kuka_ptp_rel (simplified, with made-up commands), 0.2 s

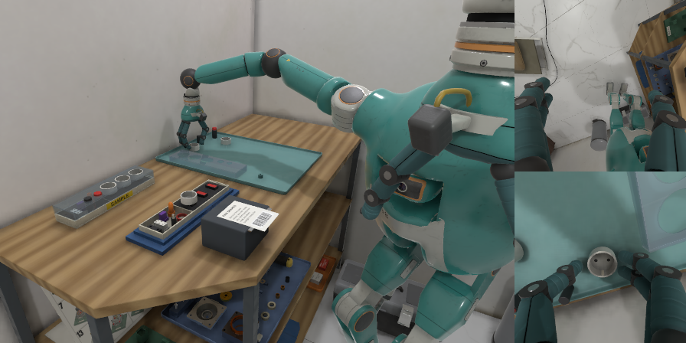R joints 89 113 -90 61 121 -75 -47, 358 -734 34, 0 -1 -100, 98 21 -1, 47, tips 0 -33 146, 12 31 147, -12 31 147. L joints 156 75 -102 83 -59 103 -51, 522 263 288, 0 0 -100, 0 -100 0, 126, tips 0 75 145, 12 -74 147, -12 -74 147. Torso joints 355. Base. Camera 783 371 462, -49 -76 -42, -85 53 3

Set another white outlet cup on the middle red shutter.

R: PTP_REL {A1 -0.60, A2 -0.35, A3 -0.65, A4 0.07, A5 0.71, A6 1.13, A7 -0.20}
R: GRIP(47.1)
